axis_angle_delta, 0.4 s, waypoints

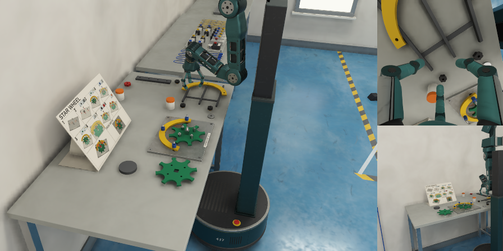R 284 -118 111, -8 1 -100, -47 88 4, 74, tips 0 -45 152, 39 23 152, -40 23 152. Base. Camera -112 1664 1053, 19 -81 -56, -97 -24 2

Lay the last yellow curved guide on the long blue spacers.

position: -2.4 -16.5 -2.1; rotation: -0.07 -0.22 -0.97 15.9; gripper: 7.5; thumb: 0.0 0.0 0.0; index: 0.0 0.0 0.0; middle: 0.0 0.0 0.0
base: 0.0 0.0 0.0
